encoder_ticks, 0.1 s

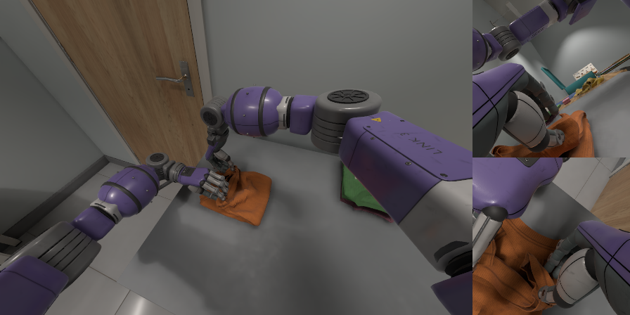R joints 110 16 -99 70 87 -76 -5, 533 -58 834, -30 -51 -81, 41 69 -59, 20, tips 15 29 125, 21 65 125, 4 64 125, -12 65 121. L joints 73 21 -56 58 134 -92 -101, 424 -12 841, -39 -66 -65, 33 55 -76, 23, tips 15 -28 124, 21 -66 125, 4 -66 125, -13 -67 122. Torso joints 403. Base. Head -11 47. Camera 174 -16 1283, 67 -14 -73, -20 -98 0
3305,2230,926,2840,3032,1179,1995,20,15,29,125,21,65,125,4,64,125,-12,65,121,2878,2284,1413,2711,3570,1006,895,23,15,-28,124,21,-66,125,4,-66,125,-13,-67,122,403,0,0,2048,1918,2583

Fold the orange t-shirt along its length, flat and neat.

3305,2227,928,2835,3033,1177,1992,25,15,28,125,21,66,125,4,65,125,-12,66,121,2878,2286,1414,2717,3571,1009,900,29,15,-24,124,21,-69,125,4,-70,125,-13,-70,122,403,0,0,2048,1920,2583
